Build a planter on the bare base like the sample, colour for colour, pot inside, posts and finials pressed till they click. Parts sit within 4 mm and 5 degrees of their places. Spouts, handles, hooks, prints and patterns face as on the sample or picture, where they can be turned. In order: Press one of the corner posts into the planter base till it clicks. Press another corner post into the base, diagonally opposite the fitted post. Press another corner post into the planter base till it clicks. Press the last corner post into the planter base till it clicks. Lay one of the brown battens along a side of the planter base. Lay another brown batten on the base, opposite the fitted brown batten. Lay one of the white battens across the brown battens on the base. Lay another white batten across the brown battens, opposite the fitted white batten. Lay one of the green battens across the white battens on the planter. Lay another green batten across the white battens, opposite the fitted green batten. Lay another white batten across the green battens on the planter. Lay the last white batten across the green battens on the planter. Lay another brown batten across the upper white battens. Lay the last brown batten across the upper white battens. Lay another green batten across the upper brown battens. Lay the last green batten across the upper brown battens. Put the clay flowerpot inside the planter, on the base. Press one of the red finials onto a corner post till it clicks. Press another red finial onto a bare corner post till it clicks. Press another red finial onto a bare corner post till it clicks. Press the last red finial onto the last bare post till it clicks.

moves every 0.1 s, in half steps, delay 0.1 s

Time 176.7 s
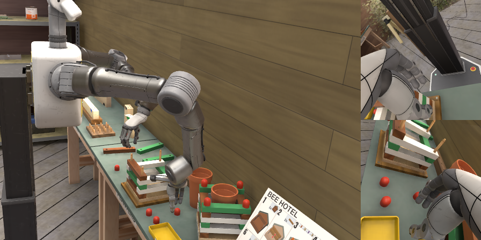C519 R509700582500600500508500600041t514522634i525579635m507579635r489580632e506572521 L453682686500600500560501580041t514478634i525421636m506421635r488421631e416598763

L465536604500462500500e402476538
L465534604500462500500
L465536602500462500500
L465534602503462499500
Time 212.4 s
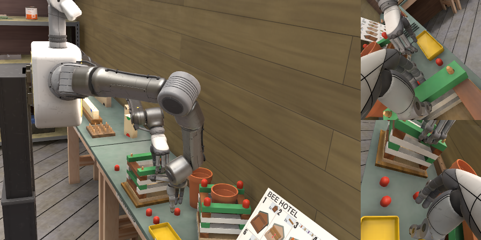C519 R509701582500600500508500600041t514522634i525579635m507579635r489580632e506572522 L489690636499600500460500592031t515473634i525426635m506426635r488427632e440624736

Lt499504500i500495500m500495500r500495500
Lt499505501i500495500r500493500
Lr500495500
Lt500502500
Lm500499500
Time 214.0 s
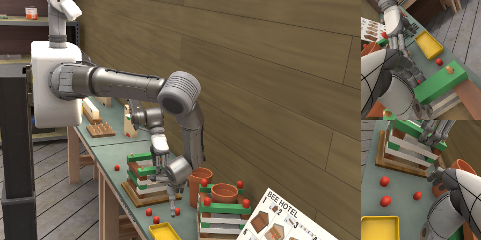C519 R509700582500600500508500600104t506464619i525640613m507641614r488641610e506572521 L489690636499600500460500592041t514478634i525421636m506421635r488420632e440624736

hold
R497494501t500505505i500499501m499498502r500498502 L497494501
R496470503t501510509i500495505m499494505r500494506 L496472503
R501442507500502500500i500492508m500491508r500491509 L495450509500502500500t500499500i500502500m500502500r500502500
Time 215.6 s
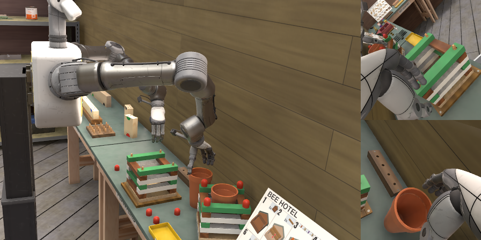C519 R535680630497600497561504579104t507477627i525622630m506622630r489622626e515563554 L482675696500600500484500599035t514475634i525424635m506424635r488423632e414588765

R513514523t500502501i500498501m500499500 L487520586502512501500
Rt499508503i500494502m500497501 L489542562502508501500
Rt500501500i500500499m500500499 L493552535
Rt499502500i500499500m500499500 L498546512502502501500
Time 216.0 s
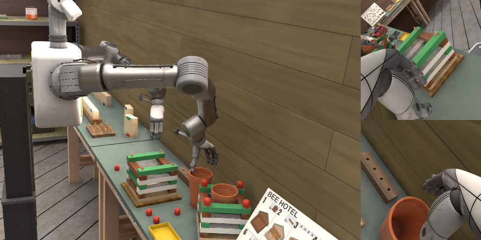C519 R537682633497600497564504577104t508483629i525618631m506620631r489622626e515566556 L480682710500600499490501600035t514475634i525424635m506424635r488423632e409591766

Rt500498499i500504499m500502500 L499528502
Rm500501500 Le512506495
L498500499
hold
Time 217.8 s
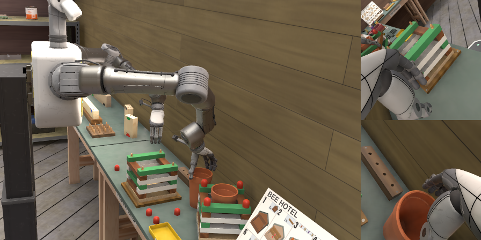C519 R536690633497600497564504577104t508481628i525622630m506622630r489622626e516575556 L480685710500600500491500600035t514475634i525424635m506424635r488423632e411593765

hold
hold
hold
Rt500504502i500494503m500497502r500498502
Rt501505503i500492504m500495503r500496503
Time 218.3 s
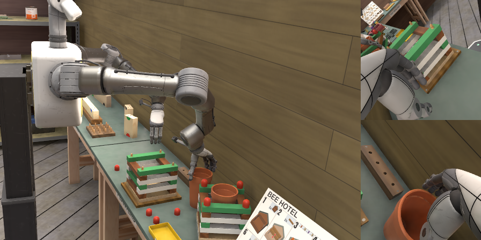C519 R536691633497600497564504577104t508482628i525621631m506621630r489622626e516575556 L480685710500600500491500600035t514475634i525424635m506424635r488423632e411593765

Rt501505503i500493504m500495503r500496503
Rt500504503i500494503m500495503r500494503
Rt500504502i500494502m500495503r500494503
Rt501505502i500494501m500495502r500495502
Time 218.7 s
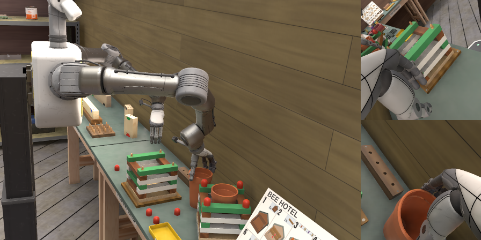C519 R536691633497600498564504577104t508487632i525612635m506615635r489615630e516575556 L480685710500600500491500600035t514475634i525424635m506424635r488423632e411593765

Rt499494496i500501500m500494501r500495501
Rt500496498m500495500r500496500
Rt500499500m500496500r500494500
Rt500504503i500501500m501500500r500494500
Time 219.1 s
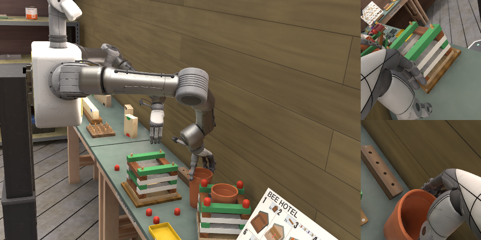C519 R536691633497600497564504577104t508485631i525613635m506609635r489609631e516575556 L480685710500600500491500600035t514475634i525424635m506424635r488423632e411593765

Rt501505503m500501500r500494500
Rt501507502r500494500
Rt501506501r500499500
Rt500506502i500497501m500499500r500501500
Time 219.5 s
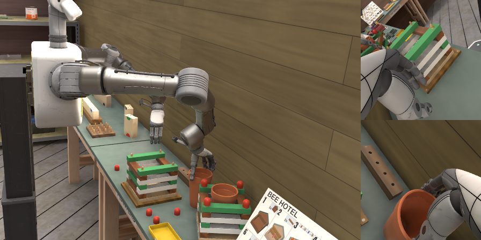C519 R536691633497600498564504577104t509492633i525613635m506610635r489605631e516575556 L480685710500600500491500600035t514475634i525424635m506424635r488423632e411593765

Rt500514503i500493502m500496500
Rt500521503i500488503m500494500r500499501
Rt500525503i499488503m500493500r500497501
Rt500524503r500496501
Rt500524503m500495501
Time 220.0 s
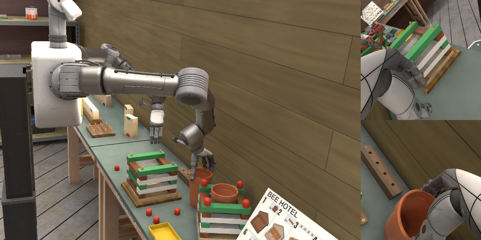C519 R536691633498600498564503577100t509493634i525611635m506608635r489605632e516575556 L480685710500600500491500600035t514475634i525424635m506424635r488423632e411593765

Rt500524503
Rt500524503
R496486498t500524503
R496460498t500524503
R498430499t500524503
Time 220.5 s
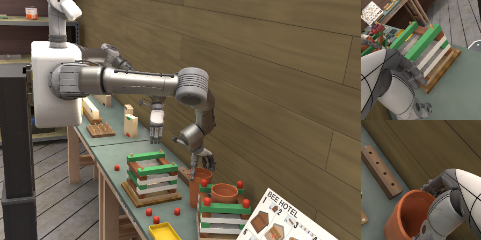C519 R536689633497600498564504577099t509494634i525609636m506608636r488605632e516573555 L480686710500600500491500600035t514475634i525424635m506424635r488423632e411593765

R498410499t500523503r501497500
R496402498t500523503m500494500
R496400498t500523503
R496402498t499523503
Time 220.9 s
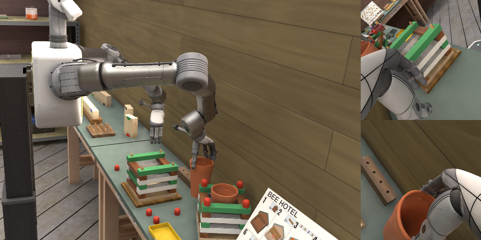C519 R536672633498600498564503577099t509494634i525609636m506608636r488605632e513556553 L480685710500600500491500600035t514475634i525424635m506424635r488423632e411593765

R496402498t499523503i498492502
R490402501t499523503
R478402506t499523503
R457412513t499523503
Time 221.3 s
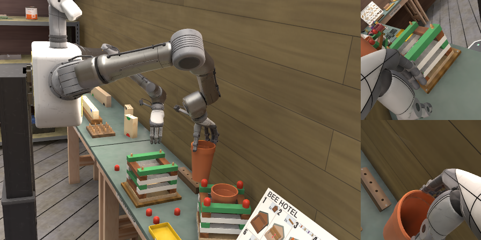C519 R535652633498600498564503577099t509494634i525609636m506608636r488605631e508540552 L480685710500600500491500600035t514475634i525424635m506424635r488423632e411593765

R431430522t499523503
R409454533t499523503
R397478540t499523502
R391494541t499523502e502492556
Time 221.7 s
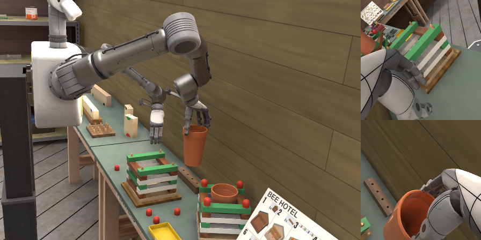C519 R521640638498600498564503577099t509494634i525609636m506608636r488605631e504532555 L480685710500600500491500600035t514475634i525424635m506424635r488423632e411593765

R390498540t499522502
R390498540t499522502
R390498540t498522502
R393506538t498522502 L497498496
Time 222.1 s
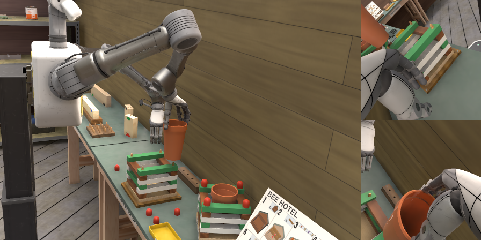C519 R499640647498600498564503577098t509495634i525609636m506608636r488605631e505532568 L480685710500600500491500600035t514475634i525424635m506424635r488423632e411593765

R404520535t498522502
R429534523t498522502m501493500e505534580
R460542510t498522502
R486536501t498522502
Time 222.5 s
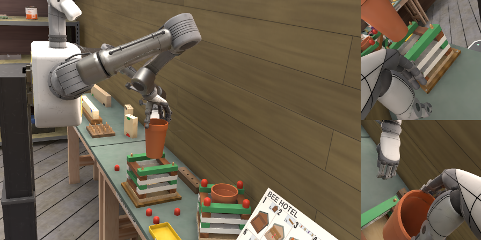C519 R482645654498600497564503577098t509495634i525609636m507608636r488605631e507538583 L480685710500600500491500600035t514475634i525424635m506424635r488423632e411593765

Rt498522502
Rt498522502 L498496495500500500500
R497496496t498522502r502496500
Rt497522502
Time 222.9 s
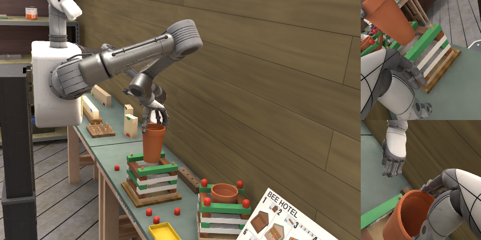C519 R481649654497600498564503577098t509495634i525609636m507608636r488605631e507540584 L480685710500600500491500600035t514475634i525424635m506424635r488423632e411593765

R497510501t497522502
R499532502t497522502r501497501
R500554500t497522502
R499568497t497522502
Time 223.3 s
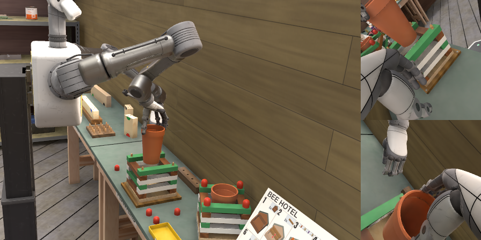C519 R481653655497600497564504577098t509495634i525609636m507608636r489605632e509546587 L480685710500600500491500600035t514475634i525424635m506424635r488423632e411593765

R498574495t497522502r501496500
R498576495t497522502e511572522
R497576496t497522502
R496574498t497522502r501495500
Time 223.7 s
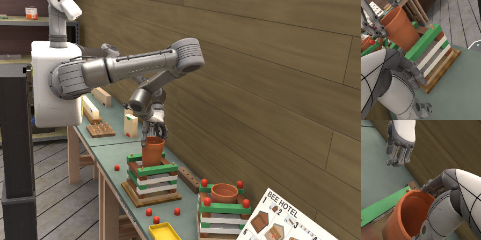C519 R481669655497600497564504577098t509495634i525609636m507608636r489605631e512561591 L480685710500600500491500600035t514475634i525424635m506424635r488423632e411593765

R499564497t497522502r501496500
R499546497t497522502
R500526496t497522502r501497500
R497514496t497522502
